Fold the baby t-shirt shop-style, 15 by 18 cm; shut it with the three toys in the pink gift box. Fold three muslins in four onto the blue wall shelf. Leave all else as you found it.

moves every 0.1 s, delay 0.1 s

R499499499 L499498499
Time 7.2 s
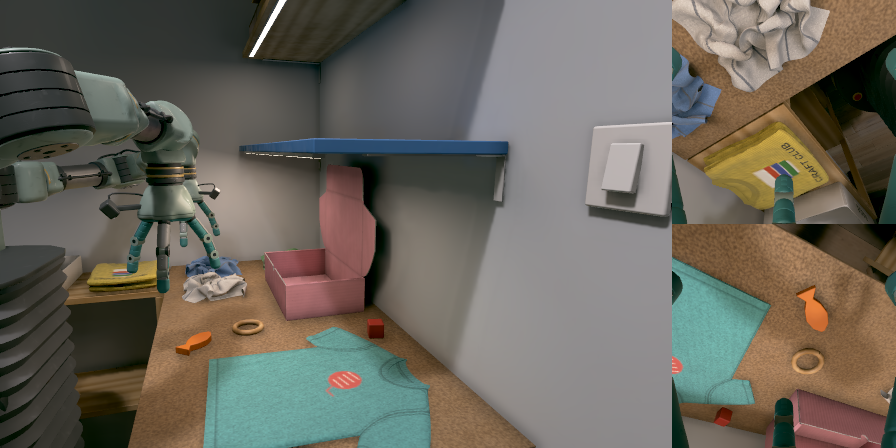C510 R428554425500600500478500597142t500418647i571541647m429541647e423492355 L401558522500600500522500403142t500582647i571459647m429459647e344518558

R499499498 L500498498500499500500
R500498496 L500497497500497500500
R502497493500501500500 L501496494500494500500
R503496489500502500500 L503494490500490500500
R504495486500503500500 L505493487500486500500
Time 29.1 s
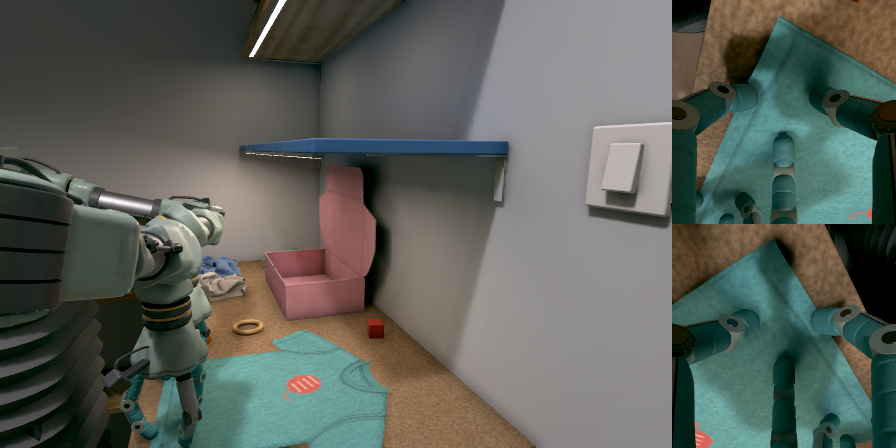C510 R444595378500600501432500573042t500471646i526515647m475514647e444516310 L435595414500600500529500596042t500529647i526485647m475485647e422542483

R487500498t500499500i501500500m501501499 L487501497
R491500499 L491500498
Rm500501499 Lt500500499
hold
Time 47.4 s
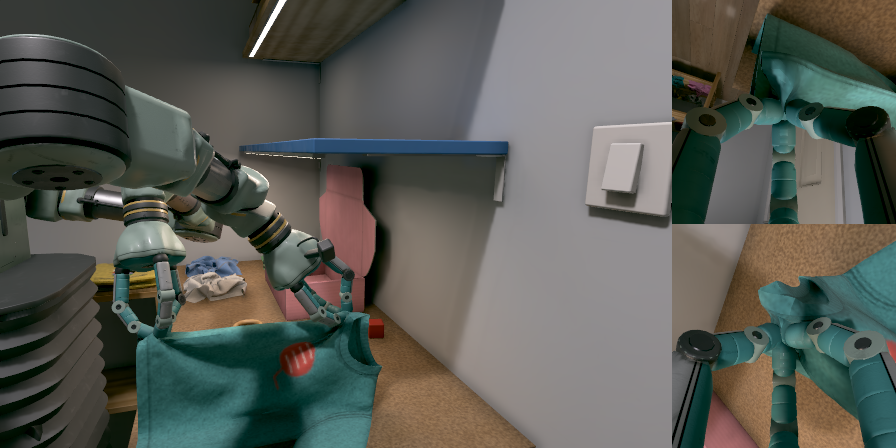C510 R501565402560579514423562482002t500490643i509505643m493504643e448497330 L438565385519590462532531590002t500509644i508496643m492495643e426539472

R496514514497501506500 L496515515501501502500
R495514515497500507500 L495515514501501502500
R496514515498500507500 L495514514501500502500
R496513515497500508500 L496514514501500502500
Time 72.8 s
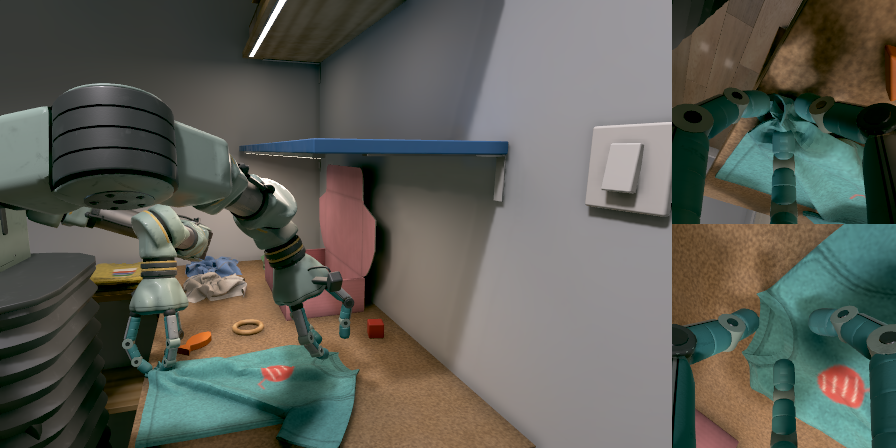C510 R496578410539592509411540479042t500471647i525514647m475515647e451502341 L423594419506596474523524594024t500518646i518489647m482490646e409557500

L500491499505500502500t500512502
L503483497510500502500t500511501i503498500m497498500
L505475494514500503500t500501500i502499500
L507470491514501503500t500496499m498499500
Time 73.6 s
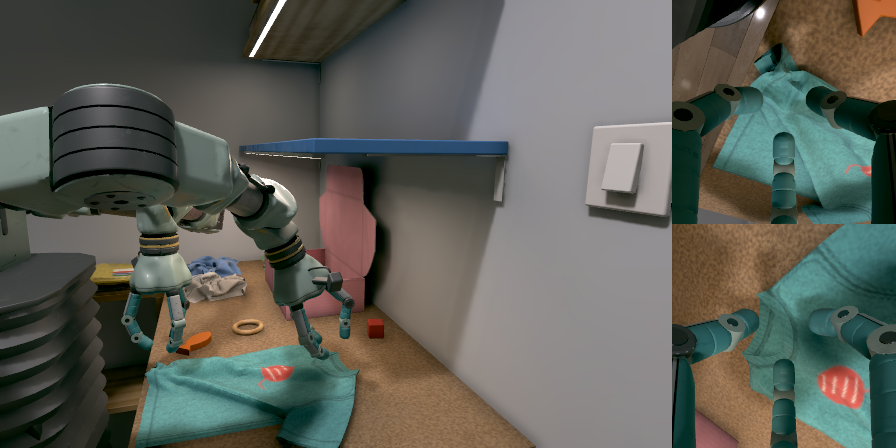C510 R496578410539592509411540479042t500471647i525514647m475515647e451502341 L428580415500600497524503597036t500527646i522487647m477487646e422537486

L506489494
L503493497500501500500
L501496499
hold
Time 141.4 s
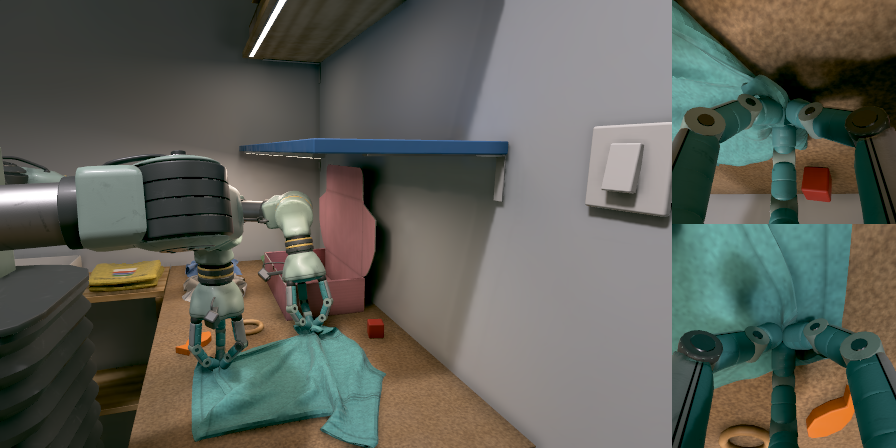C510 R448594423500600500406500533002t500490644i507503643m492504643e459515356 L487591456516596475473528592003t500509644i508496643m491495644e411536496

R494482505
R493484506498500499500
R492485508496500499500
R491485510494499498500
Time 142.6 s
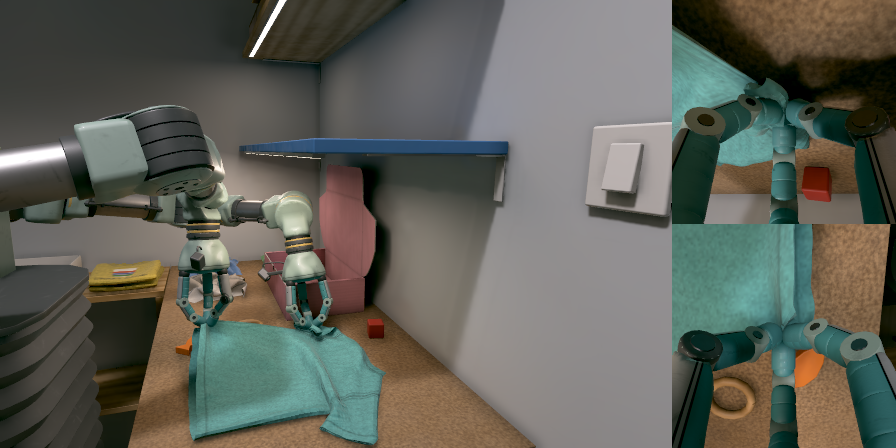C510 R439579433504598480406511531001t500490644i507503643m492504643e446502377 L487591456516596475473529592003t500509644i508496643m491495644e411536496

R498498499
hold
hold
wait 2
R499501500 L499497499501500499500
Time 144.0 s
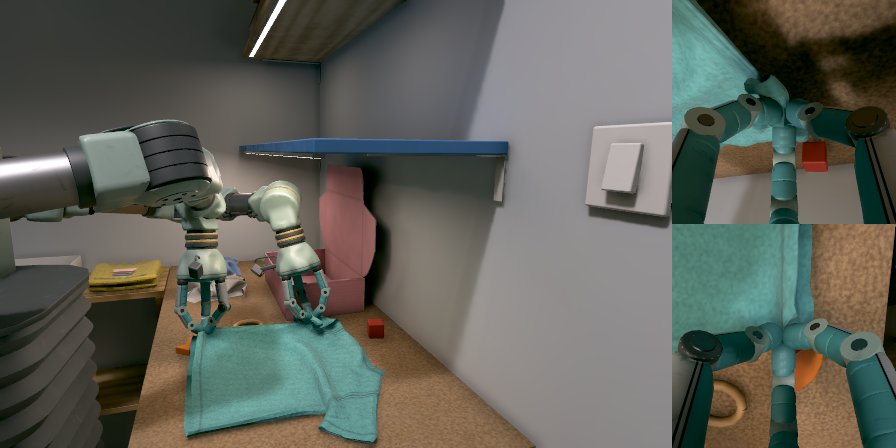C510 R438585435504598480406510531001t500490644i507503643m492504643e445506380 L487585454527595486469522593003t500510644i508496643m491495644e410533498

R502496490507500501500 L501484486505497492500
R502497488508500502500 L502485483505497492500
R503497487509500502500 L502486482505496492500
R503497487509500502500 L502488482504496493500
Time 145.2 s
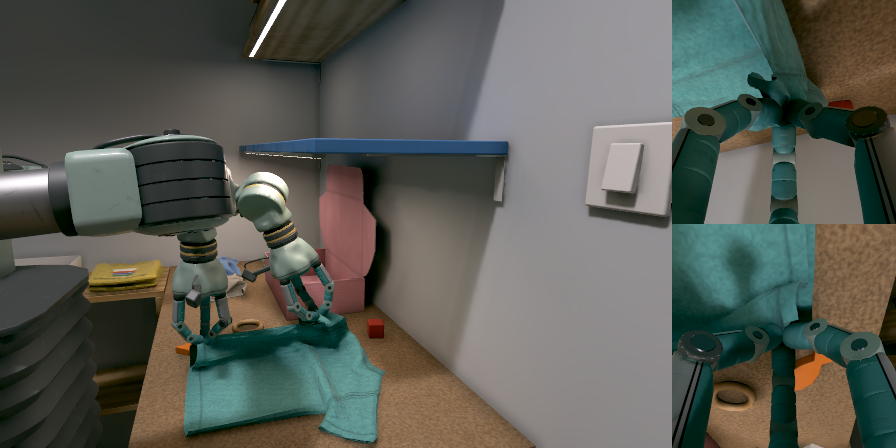C510 R441585424498600509405495532001t500490644i507503643m492504643e459511353 L491578437539592504459513590003t500510644i508496643m492495644e420528488

R502504488506500501500 L504505481501497505500
R502504488506500502500 L503505482500496505500
R502504488506500502500 L503506483500497505500
R502503488506500501500 L503506484499497505500
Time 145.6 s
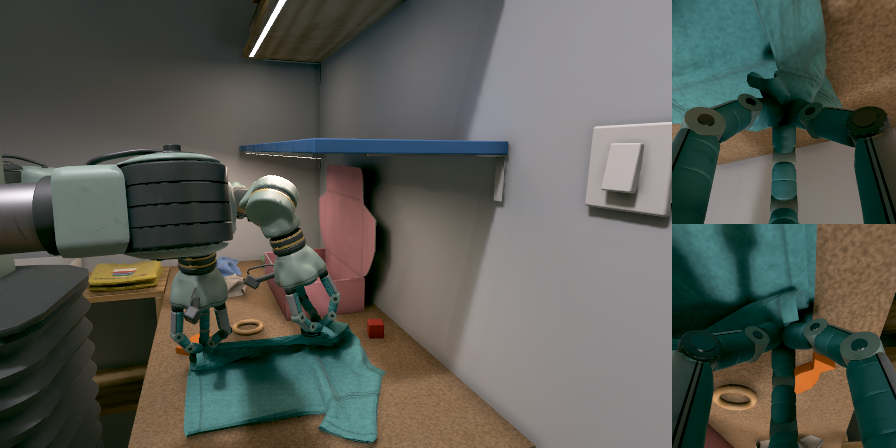C510 R442587420496598517406491532001t500490644i507503643m492504643e462515344 L492580430533594506454510588003t500510644i508496643m492495644e426528480

R502504489506500501500 L503507484499498505500
R501505490506500501500 L503507485498497506500
R501505490506500501500 L503508486498498506500
R501505490505500501500 L503509486497498507500
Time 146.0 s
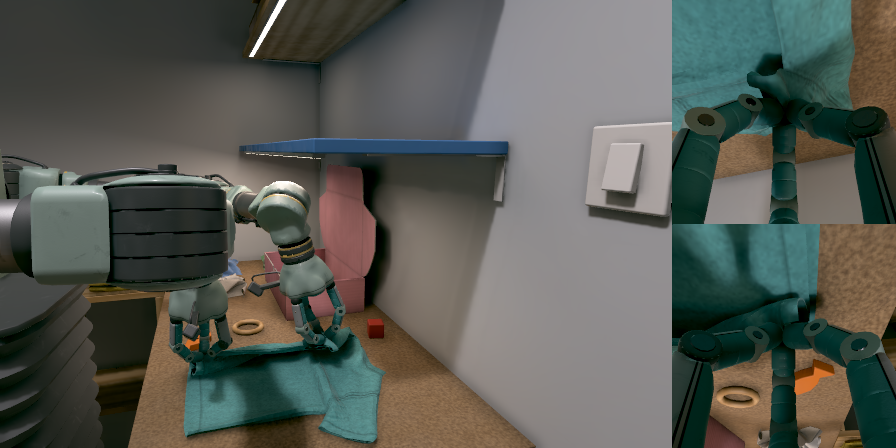C510 R443589416494597525406487531001t500490644i507503643m492504643e463519335 L494584424525597506451508587003t500510644i508496643m492495644e429529473

R501505491505500501500 L503510486498498507500
R501506491505500501500 L503511487498498508500
R501506491505500501500 L502511488498498508500
R501505492505500501500 L502511489498498508500
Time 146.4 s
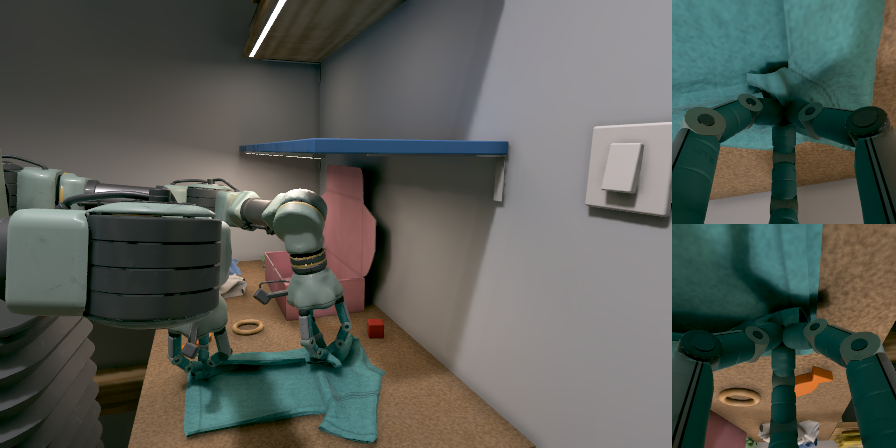C510 R444591413493595531406483530001t500490644i507503643m492504643e463523328 L495588419515599503448505585003t500510644i508496643m492495644e432530465

R500505494504500501500 L502510491498498507500
R500504495503500501500 L501507494498499505500
L500504496499499503500
R499500499501500500500
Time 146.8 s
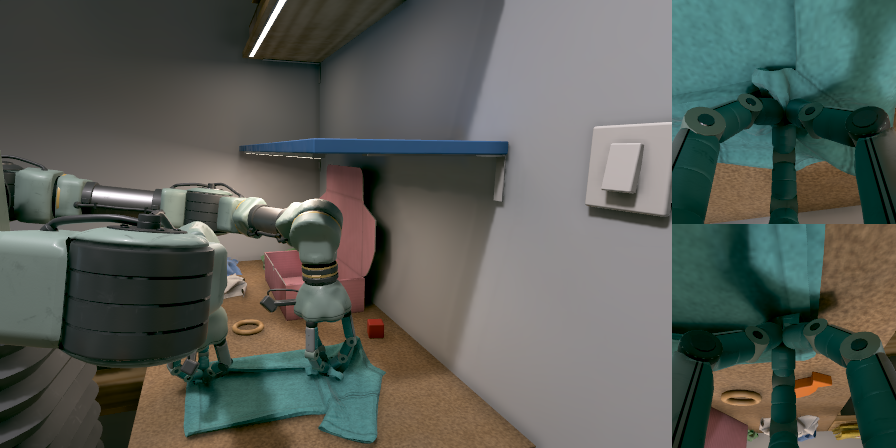C510 R444593410492593536406481529001t500490644i507503643m492504643e463527322 L496592416506600501446503584003t500510644i508496643m492495643e435532458

L499500499500500501500
R499499500
hold
hold
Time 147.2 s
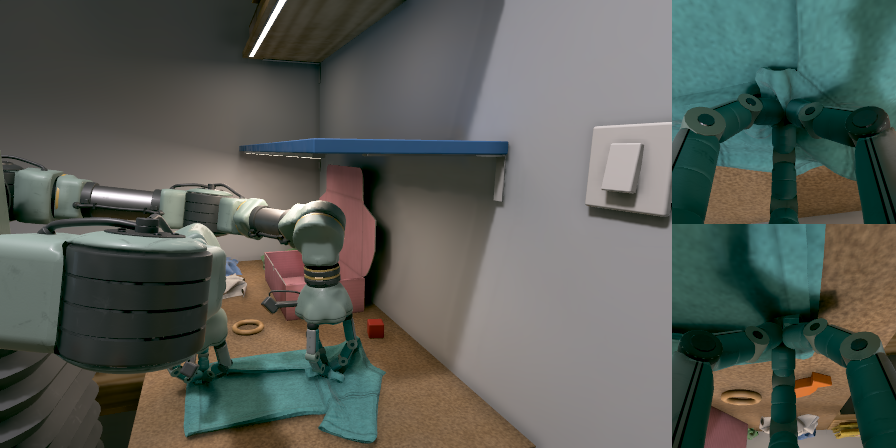C510 R444593410492593537406480529001t500490644i507503643m492504643e463528321 L496593416505600501446502584003t500510644i508496643m492495643e435532456

L498498500
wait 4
Rt500517490i480489485m521488484 L499499500t500485491i481511487m520511486
Rt500515491i482490487m519489486 Lt500488493i484508490m516509489
Rt500514492i483491488m518490488 L499500500t500489494i486507491m515508490
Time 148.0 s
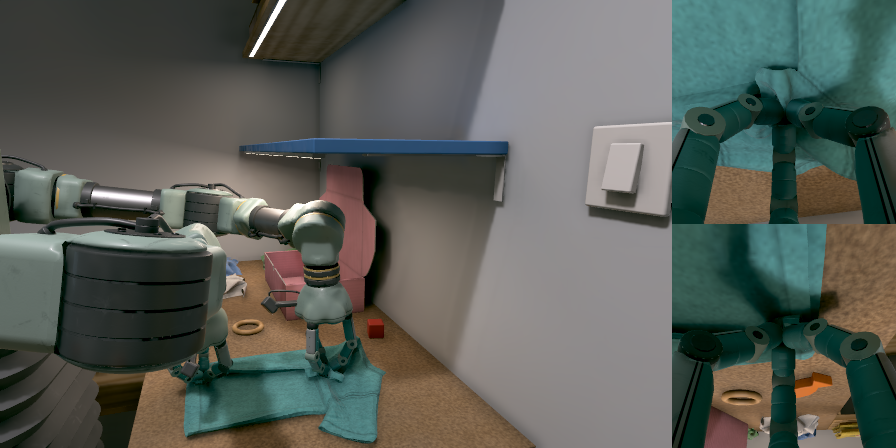C510 R444593410492593537406480529001t500490644i507503643m492504643e463528321 L496593416505600501446502584003t500510644i508496643m492495644e435532456

Rt500510495i488494492m513493492 Lt500493497i490505495m510506494
Rt500500499i499500499m502499499 Lt500502500i501499500m499500500
R499498499t500494502i506504503m494504503 Lt500508502i507495503m493496502
Rt500493502i508505503m493505503 Lt500509502i509494503m492495503
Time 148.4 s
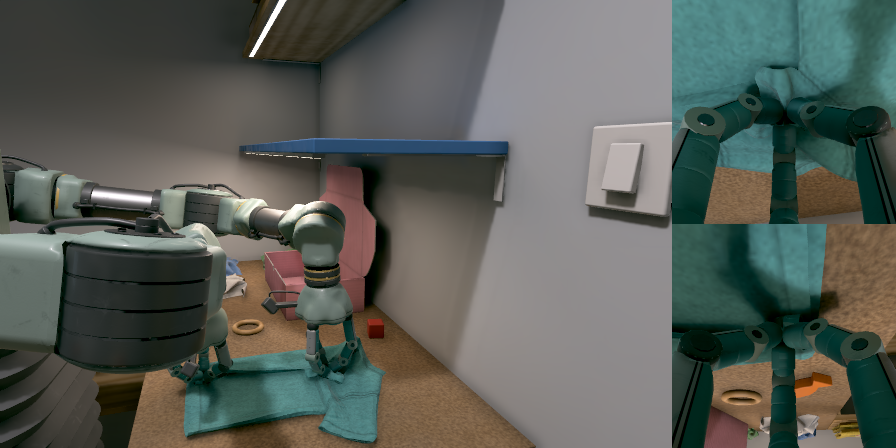C510 R444593410492593537406480529003t500489644i508504643m492504644e463528321 L496593416505600501446502584006t500512645i509495644m490495644e435532456

Rt500493502i508505503m492505503 Lt500508502i508495503m492495503
Rt500495501i506504501m494504501 Lt500506501i506497502
Ri503502501 Lt500503500m497498500
Rm498501500 Li502499500
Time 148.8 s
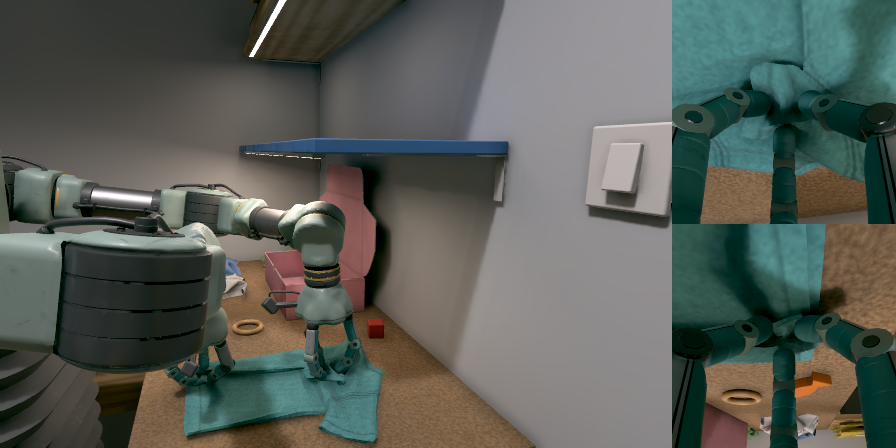C510 R444593410492593537406480529021t500481647i516509646m484509646e463527321 L496593416505600501446502584025t500521647i518490647m482490647e435532456

hold
Rt500498500i502502500m498501500 Lt500502500i502499500m498499500
R499498499
Rt500498500 Li502499500m498499500
hold
R499498500t500497500i503501500m497501500 Lt500502500i503498500m498498500
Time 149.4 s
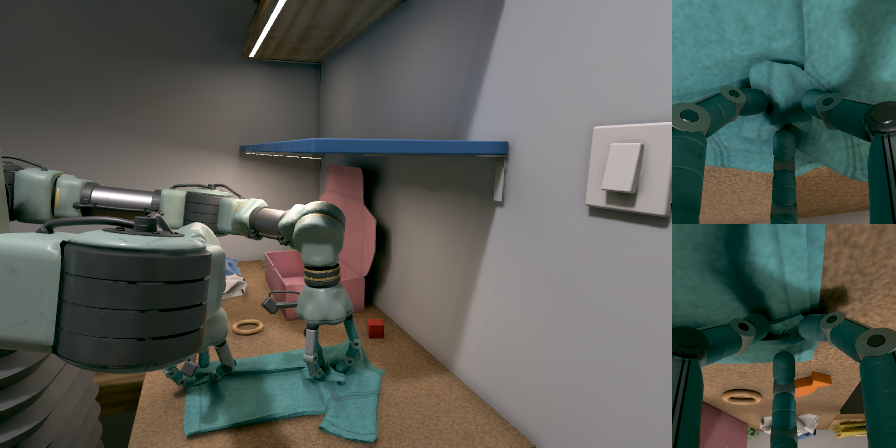C510 R445593410492593537406480529027t500479647i518511646m481511646e463527321 L496593416505600501446502584030t500523646i520489647m480489647e435532456

R499495499499500500500i503501500 L498496500500500499500m498499500
R499492499497500499500t500496500i504502500m497502500 L497492501500500497500t500504500i503498500m497498500
R499487498494500499500t500496500i504502500m497502500 L497486501501500495500
R499483497492500498500t500496500m497502500 L496482501502500494500t500503500i503498500m497498500
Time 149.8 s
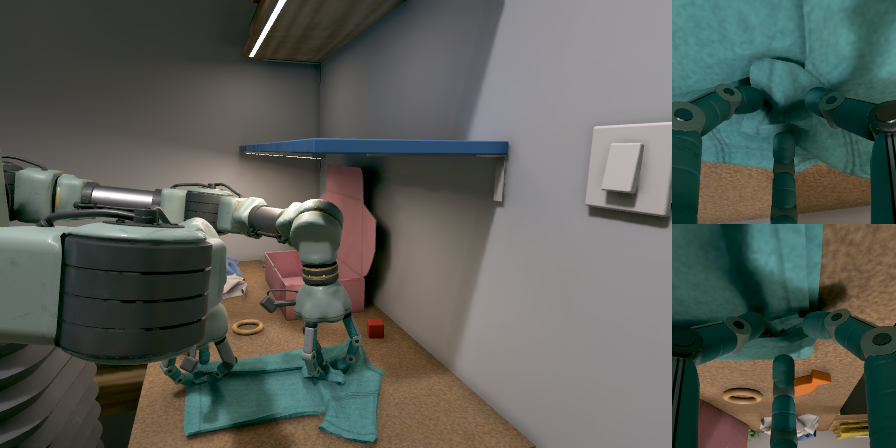C510 R445591409492594534406482529033t500475647i521512646m479512646e463526321 L496592416507600501446503584036t500526646i523487647m477487647e435532457

R500481495492500498500t500497500i503502500m497502500 L495482501501500494500t500502500
R502482491493500498500t500496500i504502500m496502500 L493484503501501494500t500503500i503498500m497498500
R504484485494500499500m497502500 L491486504500502494500i502499500m498499500
R506484479494500499500t500497500i503502500m497502500 L489486506500504494500t500503500i502499500m498499500
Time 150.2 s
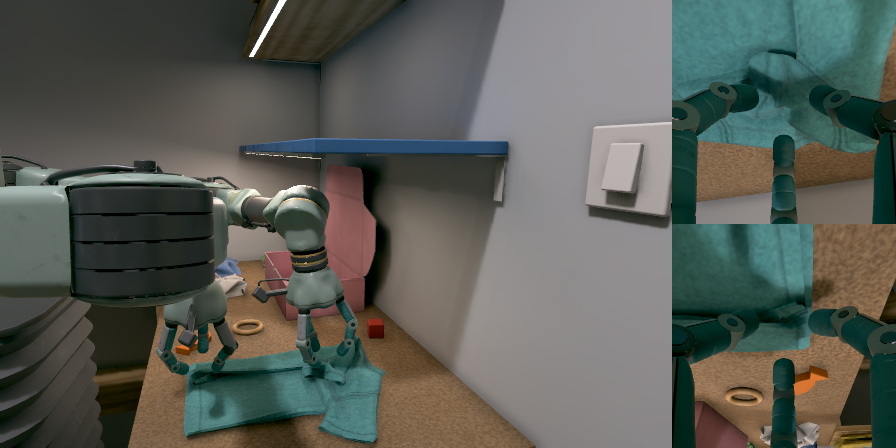C510 R445585407494597525406487531043t500470647i525515646m475514646e463518324 L494586417515599503447506584043t500530646i526485647m474485647e433529462

R508484473494500499500 L487487508500505494500
R510484468494500498500t500498500i502501500m498501500 L484487510500506493500t500502500i502499500m498499500
R512485464494500498500t500498500m498501500 L482488511499507493500i502499500m498499500
R513485462495500499500t500497500i502501500m498501500 L480488511499508494500t500502500i503498500m497498500
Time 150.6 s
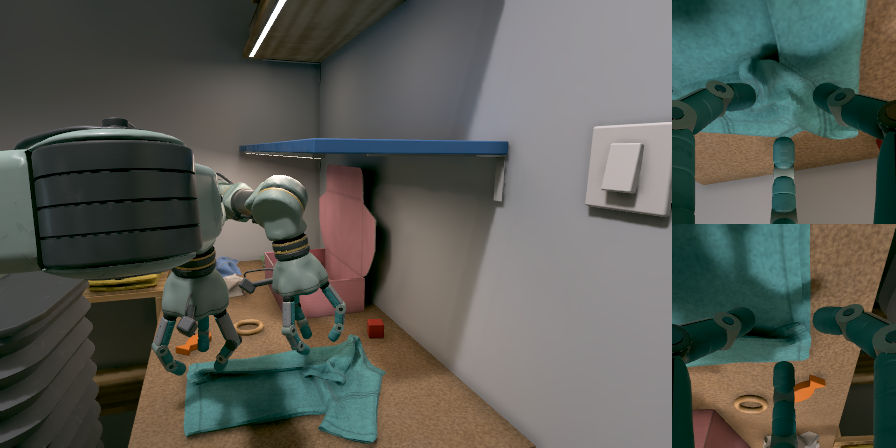C510 R449579396496598518406491532048t500468647i528516647m472516647e462511319 L490581420524597501453511588048t500532647i527484647m473484647e430528471

R514486463495500499500t500498500m498501500 L479489510500509495500t500502500i502499500m498499500
R514487465496500499500t500498500i503502500m498501500e492485472 L479488508500509496500t500503500i503499500m497499500
R514487468497500499500i502501500m498501500 L480488505501509497500m498499500
R514488471498500499500t500497500i503502500m497502500 L479487502501509498500t500503500i502499500m498499500
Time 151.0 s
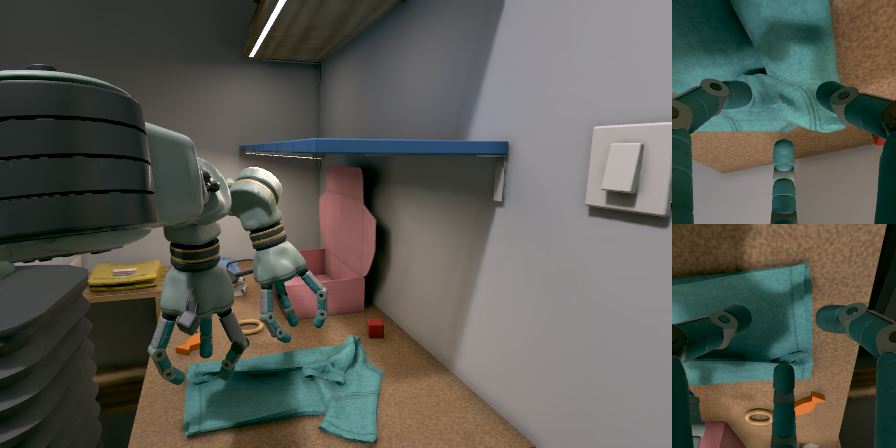C510 R455574382497599512406494532053t500465647i530517647m470517647e460505307 L482577423531595498464514592054t500535647i530483647m470483647e425528481

R514489476t500498500m498501500 L478487499502508499500m498499500
R515490481499500498500t500497500i502501500m497501500 L478487497502508501500t500503500i502498500m498498500
R516491484500500497500 L476486495503508504500
R518491486501500495500t500497500i502501500m498502500 L474486494503508506500t500503500i503498500m497498500
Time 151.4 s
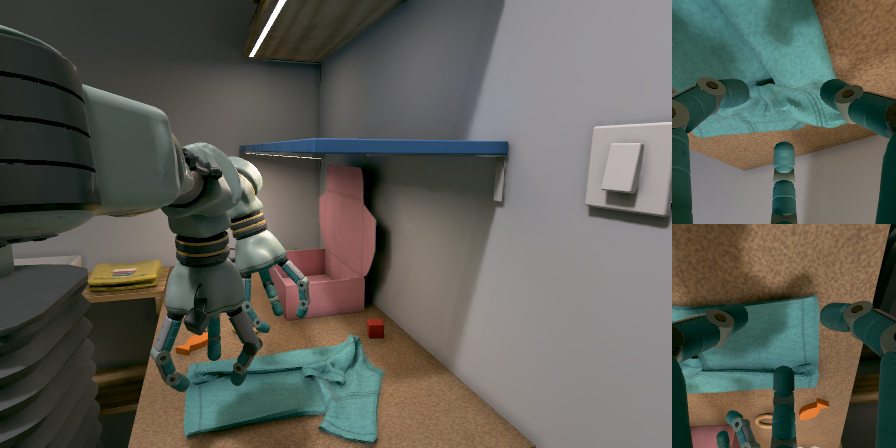C510 R461571373499599511405496532059t500462647i533519647m467519647e456501298 L474572423531595497475512596059t500538647i532481647m468481647e422525486

R521491488502500493500 L471486493503508508500m498499500
R522491490502501491500t500497500i503502500m498502500 L469485492503509510500t500502500i503499500m497499500
R524492491502501489500m498501500 L467485492503509512500i502499500
R525493493502501489500t500498500i503502500m497501500 L466485492503509513500t500502500i502499500m498499500
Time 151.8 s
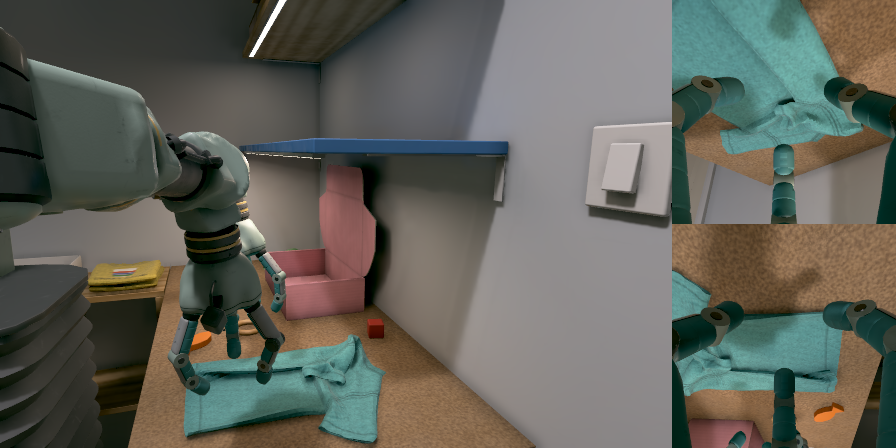C510 R469568368508599513406504533065t500459647i535520647m465520647e454500292 L463567420520598498485505599065t500541647i535480647m465480647e422519485

R524494495502500489500i502501500 L468486493502509513500t500502500
R521495497502500490500t500499500 L471488493502508512500m499499500
R515496499502500493500 L478491495501506509500
R509497500501501495500 L485494496501504506500
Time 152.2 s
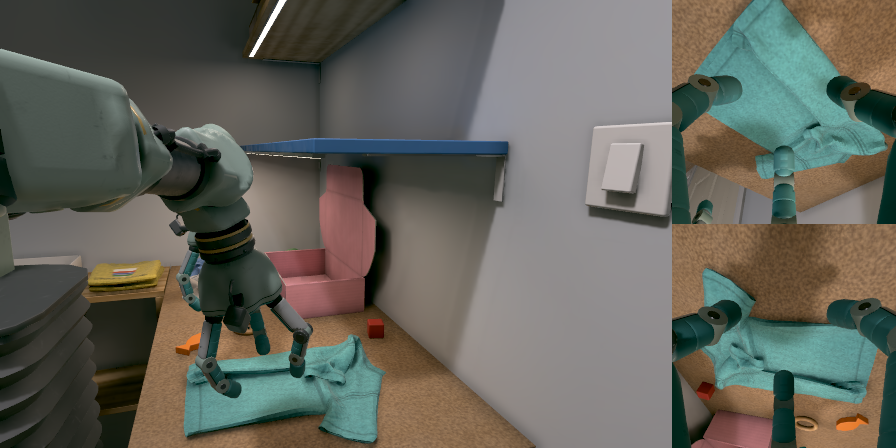C510 R479566366522596516407515533069t500458647i537521647m463521647e452499289 L451563417504600499496501600068t500542647i536479647m464479647e423513483

L492496499
R500499500 L497497500500500502500
hold
L499499500
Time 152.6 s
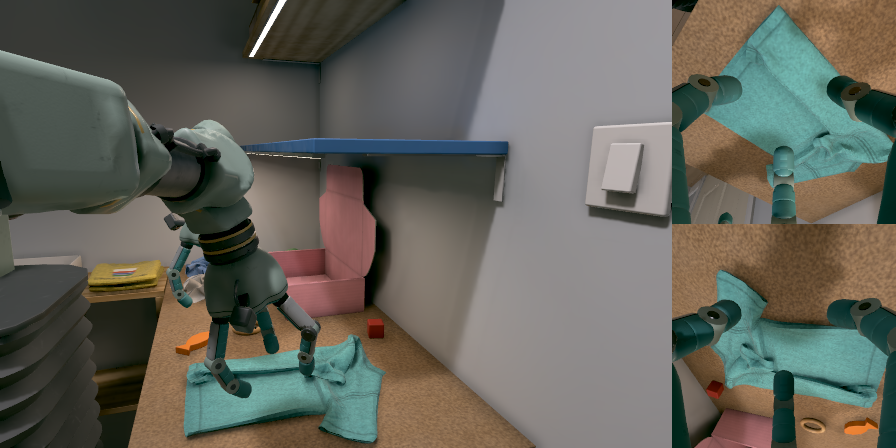C510 R481566366525596516408518534069t500458647i537521647m463521647e452500289 L448562417500600500498500600068t500542647i536479647m464479647e424512482

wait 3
R498498501 L499499501
hold
hold
R499499501
hold
hold
R501499501500501500500 L501501501500500499500
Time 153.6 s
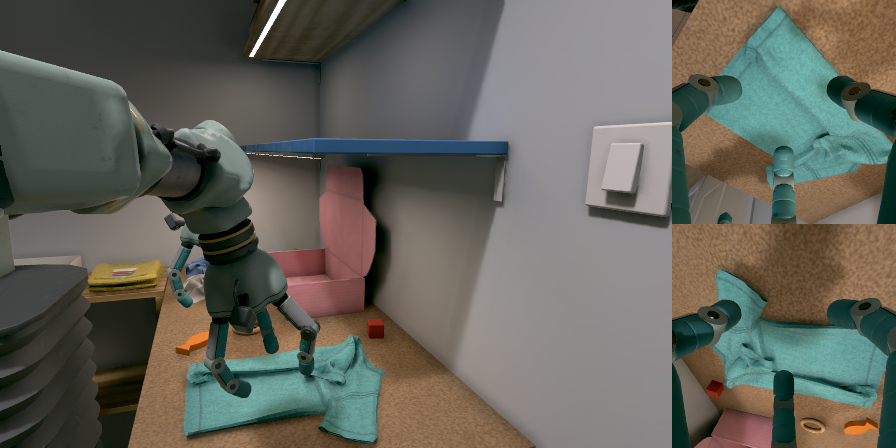C510 R481566367525596516408518534069t500458647i537521647m463521647e452500289 L448562417499600500498500600068t500542647i536479647m464479647e424512482

R503500502500502500500t500501500i499499500m501500500 L503503502501500497500i499500500
R507503504501504501500t500505499i495497499m506497499 L508506504501499495500t500496499i495503499m505503499
R510505505501506501500t500503500i497498500m503498500 L512508505501498494500t500497500i497502500m503502500
R513507506500508501500t500505499i494497499m506497499 L516511507501497493500t500495500i494503499m506504499
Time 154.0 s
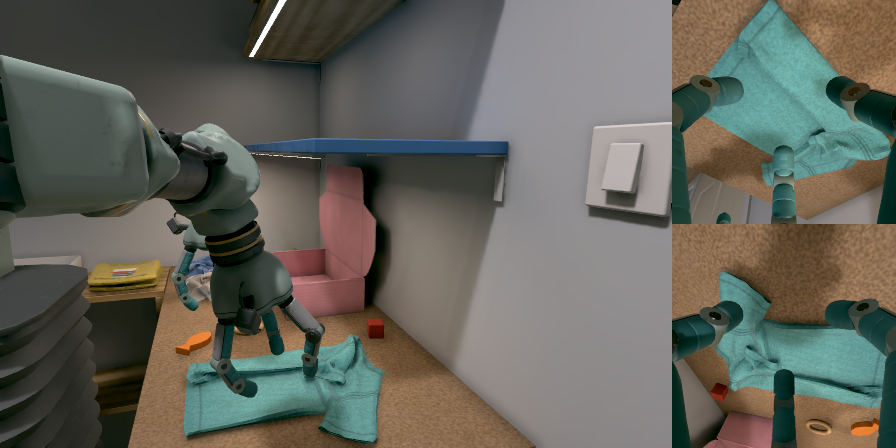C510 R483567367524596516409517537063t500460646i534520646m466520646e453500290 L451563418504600501497499600064t500541646i534480646m466480646e424512482

R515508507500509501500t500510498i487493497m512493497 L518512507502497492500t500489498i486508496m514508496
R515509507500509502500t500502500i497499500m503498500 L520512508502497491500t500499500i499500500m501500500
R515509507501509502500t500507499i492495498m509495498 L520512507502497491500t500494499i492504499m507504499
R514509507500509502500t500498502i504502502m497502502e507505517 L521512507501497492500t500500501i503499502m498499502
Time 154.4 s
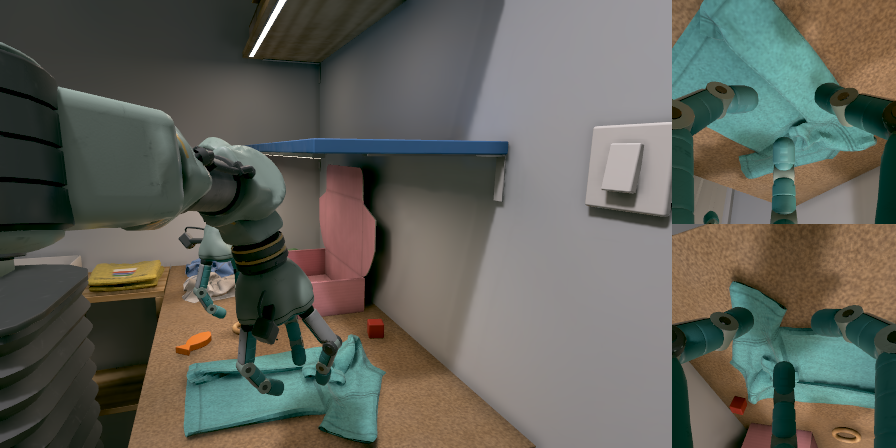C510 R489570370524596513413515548048t500467645i527516645m473516645e455503294 L459568421514599503493498600048t500534646i527484645m473484645e424515483

R514510507500509502500t500501501i501501501m498501501 L521512507501498493500t500497500i497502500m504502500
R513509507500509502500t500501501i499499501m501499501 L521512507501498494500t500490498i488507496m513507496
R513510507500509502500i499499501m500500501 L521511507501497494500t500497501i498501501m503502501
R512510507500509502500t500503499i496498499m504498499 L521510506500497495500t500498502
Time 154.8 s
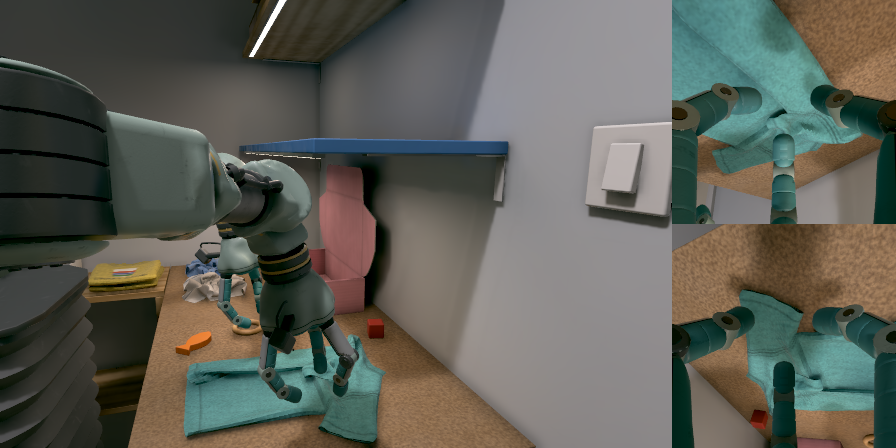C510 R494574372522597511419512558046t500468647i526515646m474515646e458505300 L467574423522597505490497599033t500527645i520488644m480488644e424518483

R511510506500508503500t500502500i499500500m501500500 L522510506500497496500t500499501i499501501m501501501
R510510506500508503500t500503499i496498499m504498499 L523510507t500489496i487508494m513508494
R509510506500508503500t500502501i500500501m501499501 L523509506500498498500t500494500i497502501m503502501
R509510506500508503500t500503499i496497499m504497499 L523509506500498499500t500499501i502498502m497498502
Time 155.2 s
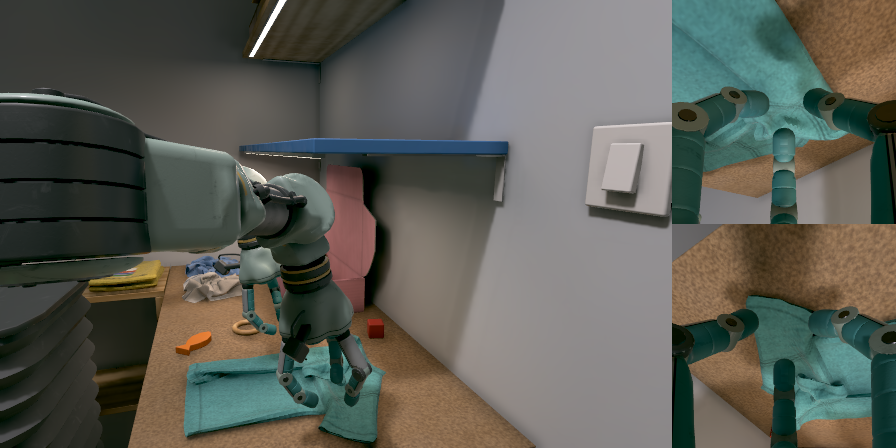C510 R499579375519598508426509566040t500471646i524514646m476514646e460508305 L477578426526596506486497599021t500522645i515491643m485492643e424522482

R509510506500508503500t500501501i500500501m500500501 L523509505500497499500t500499500i499500500m501501500
R508511506499508504500t500503499i496497499m504498499 L523508506500497500500t500498501i499500501m500500501
R508511505499507504500t500501501i500500501m500500501 L523508506501497500500t500496499i495503498m505503498
R508511505499507505500t500503499i496498499m504498499 L524508506501498500500t500490496i488507494m512507494
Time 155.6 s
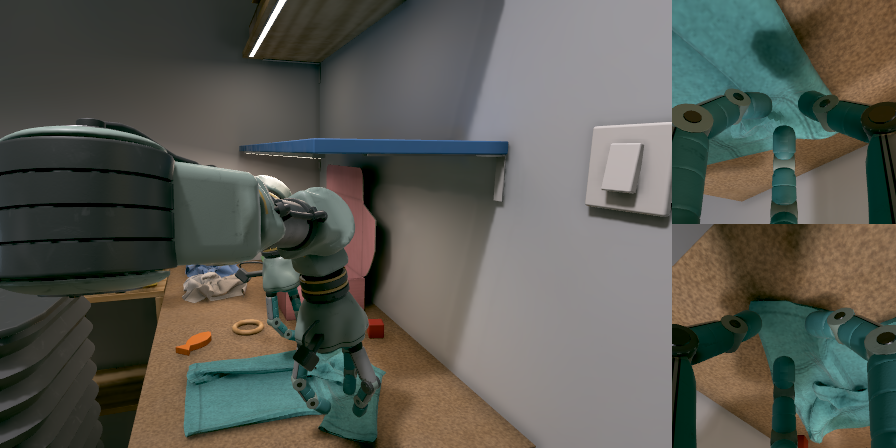C510 R503584377515599506433506574035t500474646i522512646m478513646e461511311 L486582428526596507482497598022t500520646i516491645m484491645e426524479

R507512505498507506500t500501501i500500501m500500501 L524508505501498499500t500496500i498501501m502501501
R506512506498507506500t500502499i496498499m504498499 L524507505502497499500t500499502i501500503
R506512506498507506500t500500501i501500501m499500501 L523506505502497500500t500501503i503499504m497498504
R505511504498506506500 L522505505502498500500t500497501i499501501m501501501
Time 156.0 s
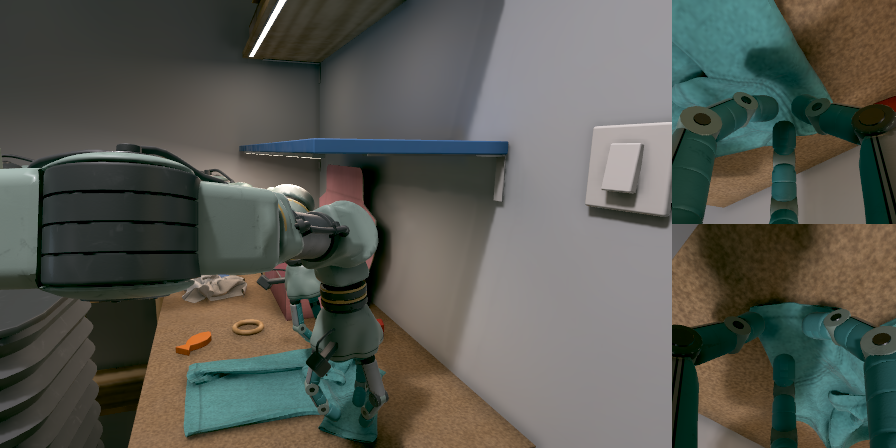C510 R506589379507600502440503580030t500476646i520511646m481511646e463515319 L496585430526596510479495598013t500515646i512493646m488493646e429526474

R504508503498505505500 L519504505502498500500t500497499i497502499m503502499
R501506503499504504500 L514503503t500490495i487507493m512507493
R500503502 L508501502t500497499i497502499m503501499
R499501501500501501500 L503499501t500493497i491505495m509505495
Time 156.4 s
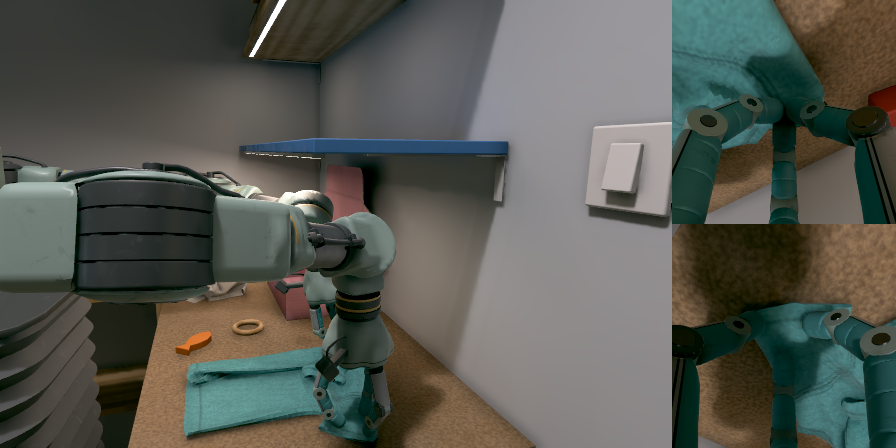C510 R507592380501600500445500583032t500475647i521512647m479512647e463518325 L503587432525596513477493597000t500509644i506496644m493496643e432527467

R499499500 Lt500493497i492505495m508504495
L499498500t500502501i501499501m499499501
Lt500497498i494503497m505503497
Lt500502501i501499501m498499501
Lt500496498i495503497m505502497
Lt500492496i490505493m510505494
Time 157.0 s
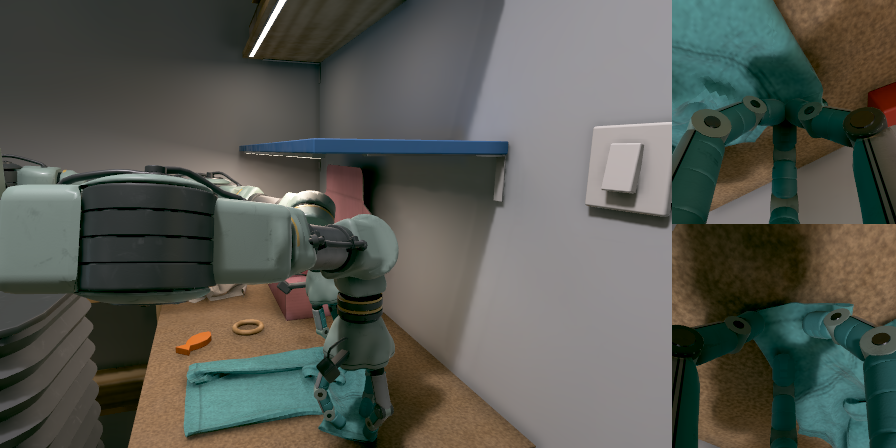C510 R507593380500600500445500584032t500475647i521512647m479512647e463518326 L504587432525596513477493597001t500509645i507497644m493496644e432527467

R498500500 Li490506493
R498501500 Li491505495m509505495
R499502500 Lt500494497
R499501500 Lm508504495
R499501500 Lm508504496
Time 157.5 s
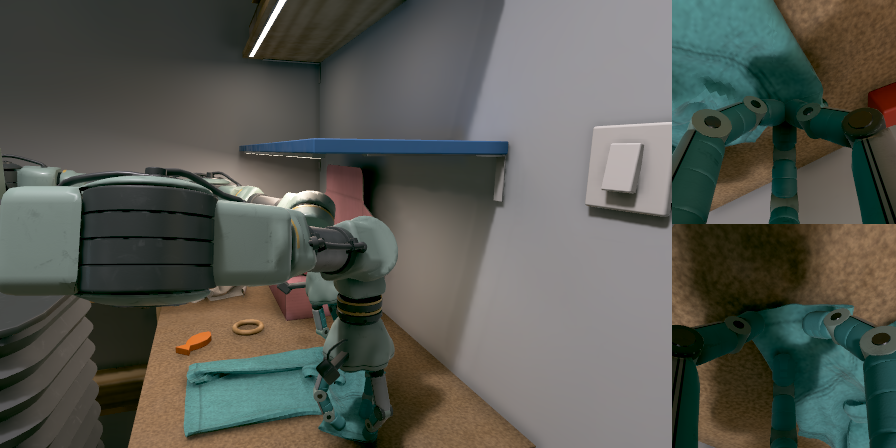C510 R507594380500600500445500584032t500475647i521512647m479512647e463519326 L504587432525596513477493597000t500508644i506497644m494497644e432527467

R498501500 Lt500504502i504497502m496497503
R498501499 Lt500502501i500500501m499499501
R498501499 Lt500499500i498501499m502501499
R499502499 Lt500494498i492504496m507504496
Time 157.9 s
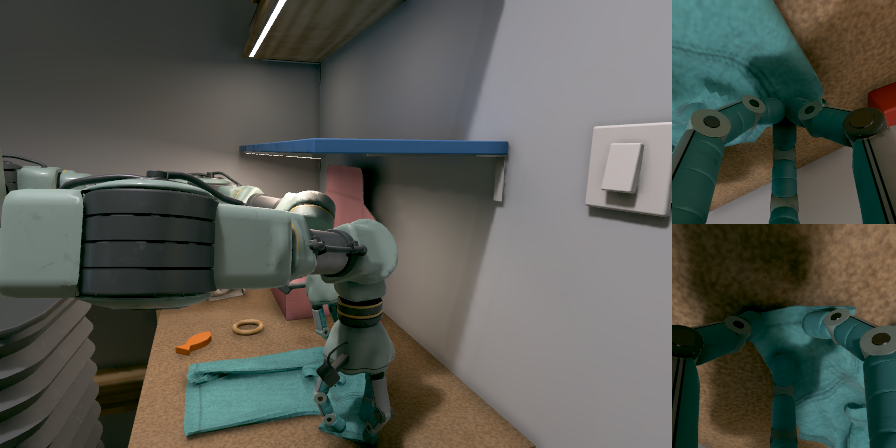C510 R507594380500600500445500584032t500475647i521512647m479512647e463519326 L504587432525596513477493597002t500510645i508496645m492496645e432527467

R499502500 Lt500501501i503498501m498498501
R498498500 Li503498502m497498502
hold
Rm500501500
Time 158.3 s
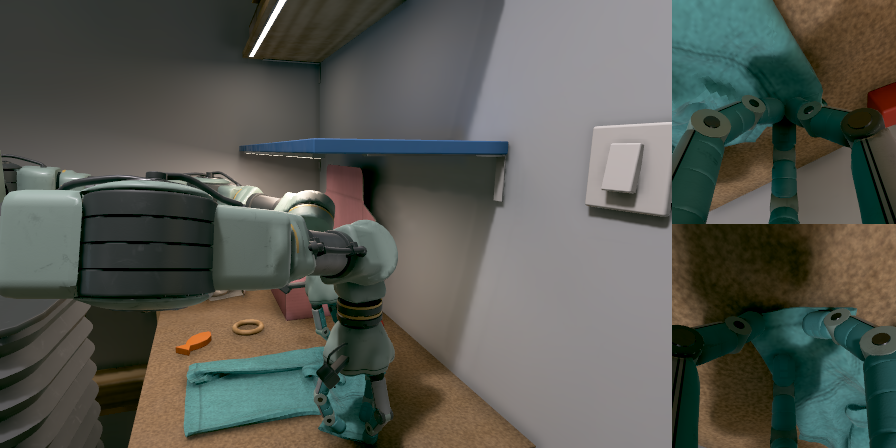C510 R507595380500600500445500584032t500476647i521512647m479512647e463520327 L503587432525596513477493597003t500510646i508496646m492495645e432527467

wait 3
R499499500t500501499
L499499501
L499500501
L499502502500500501500
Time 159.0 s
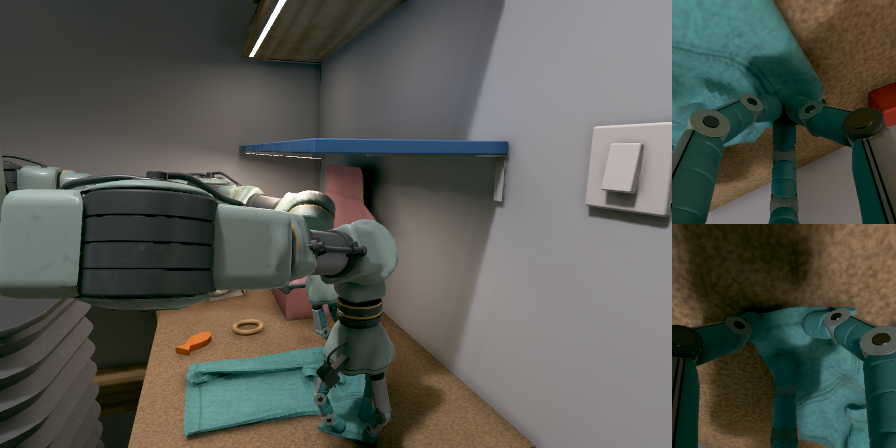C510 R507595380500600500445500584032t500476646i521512647m479512647e463519326 L504587432525596513477493597005t500511646i509495647m490495646e432527467

Rt500499501 L500503503
L500504503499500502500
L500504503
L500504504
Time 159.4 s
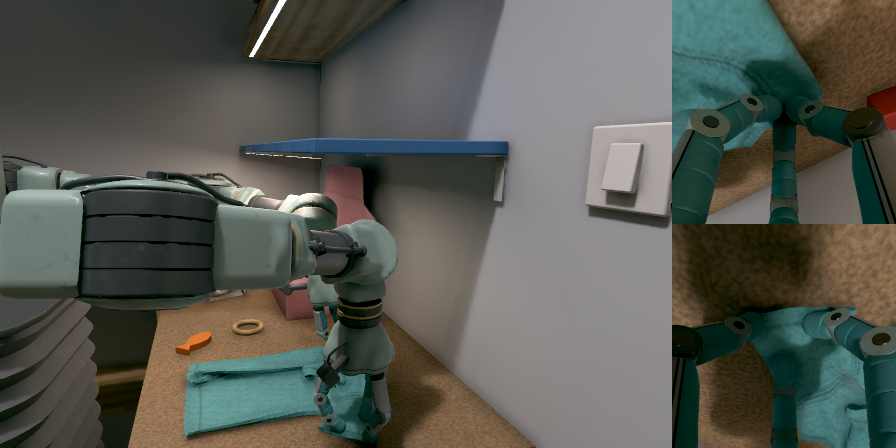C510 R507595380500600500445500584032t500476647i521512647m479512647e463519326 L504589433524596512477493597005t500511646i509495647m490495646e432528466

L499503504500500501500
L499503505
L499503505
L499503505
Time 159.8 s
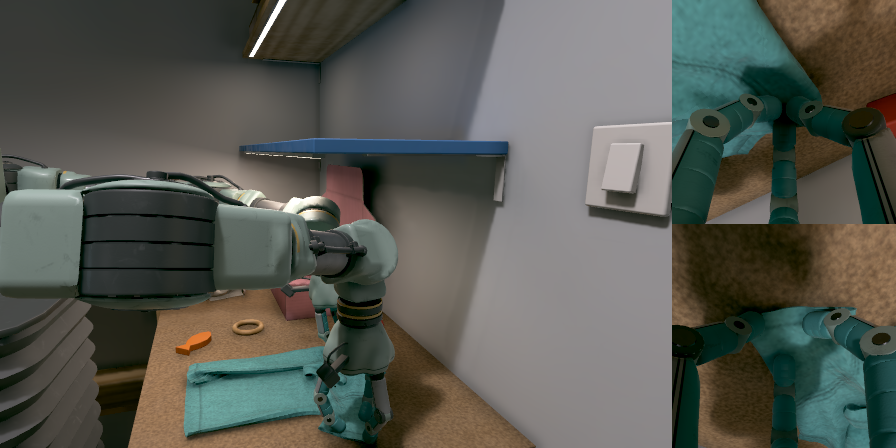C510 R507594380500600500445500584032t500476647i521512647m479512647e463519327 L504591434522597512477493597005t500511646i509495647m490495646e432529466

L499502505
Rt500500499 L499502506
L499501506
L499501506
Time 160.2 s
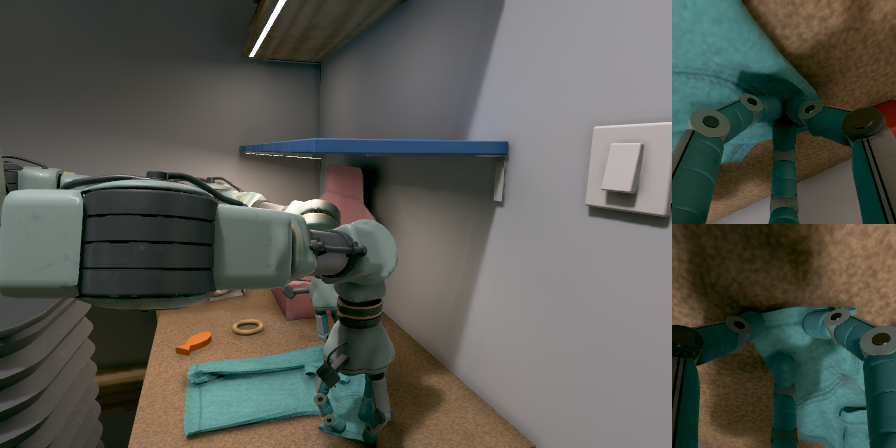C510 R507594380500600500445500584032t500476647i521512647m479512647e463519327 L504592436522597512477493597005t500511646i509495647m490495646e431530467

L498501506
Rt500500501 L498501506
L498501506
L498501506
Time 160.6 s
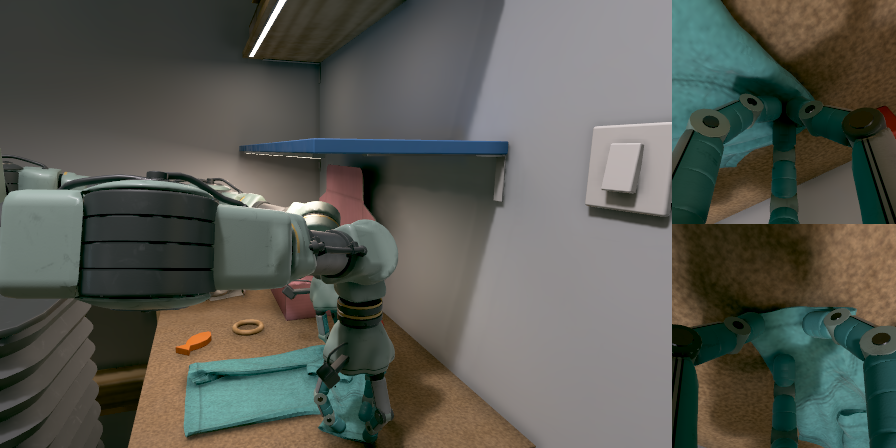C510 R507595380500600500445500584032t500476646i521512647m479512647e463519327 L504593439522597512477493597005t500511646i509495647m490495646e431530469

L498501506
L498500506
L498500505i501500500
L498500503
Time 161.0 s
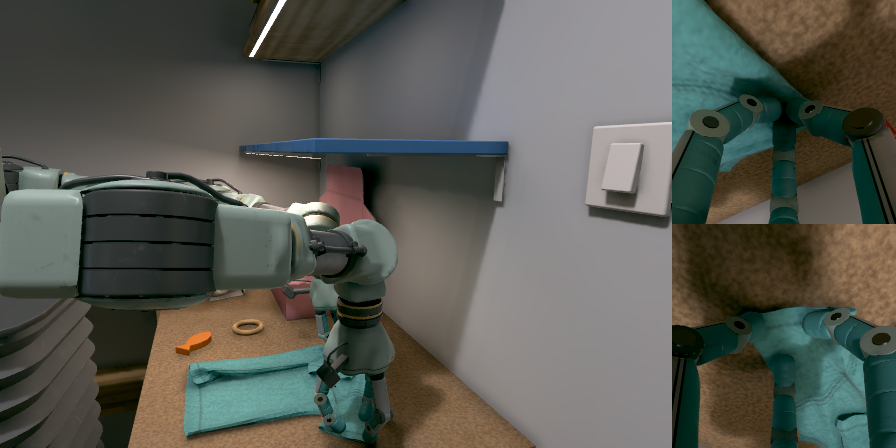C510 R507594380500600500445500584032t500476647i521512647m479512647e463519326 L504594441522597512477493597005t500511646i509494647m490495646e430531470

hold
hold
hold
L498495501i502501501
L497491502
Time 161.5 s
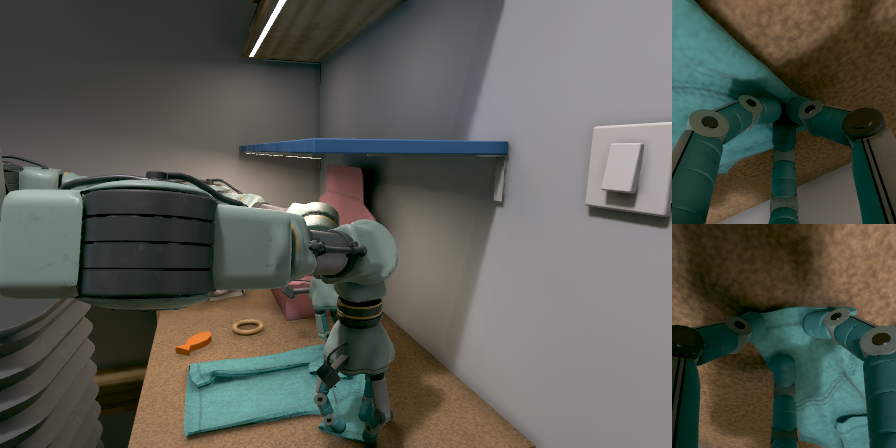C510 R507594380500600500445500584032t500476647i521512647m479513647e463520327 L504594442522597512477493597005t500511646i508494646m490495646e430531471

Rt500499499 L495484502i502501501
L492478500t500502500i502499500m499499500
L486475496499500499500
Ri500501500m500499500 L480477492499501498500t500504500i503498499m497498500
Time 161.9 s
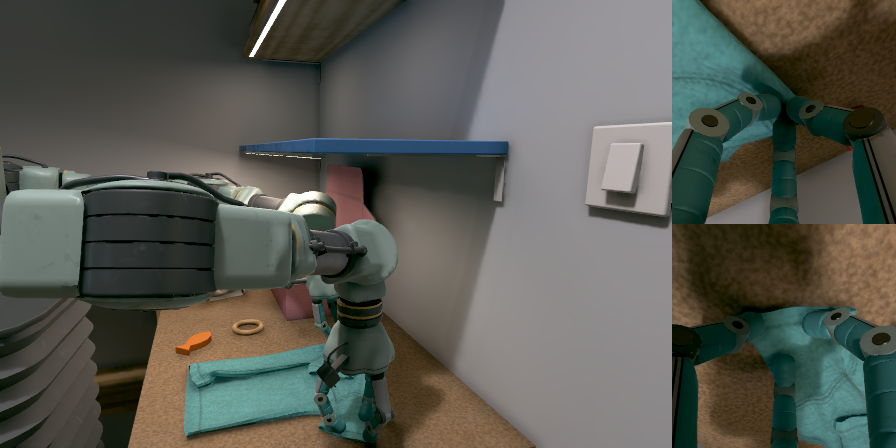C510 R507595380500600500445500584033t500475646i521512647m479512647e463519327 L502588442522597512477493597008t500512646i511495647m490494646e429528473

Rt500501501 L473479486499501497500i502498500
L468481482498501497500t500504500i503498500m496498500
L464483478498502497500t500504500i503498500m496498500
L463485477498502497500t500504500i504498500m496498500
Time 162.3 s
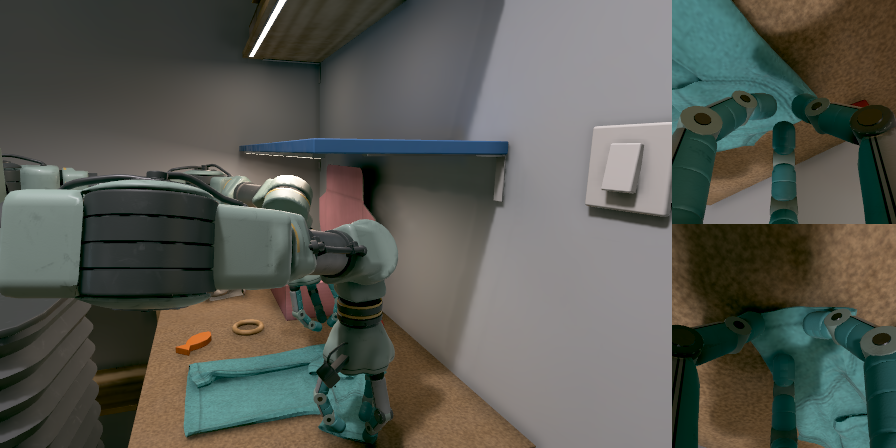C510 R507594380500600500445500584032t500476647i521512647m479512647e463519326 L492581437526596509478496598015t500516646i513492646m487492646e426524479

L463488476498502497500t500504500i504497500m496498500
L465491475t500504500i504497500m496498500
L467493476499502500500i503498500m497498500
L469494476500503501500t500504500i504498500m496498500
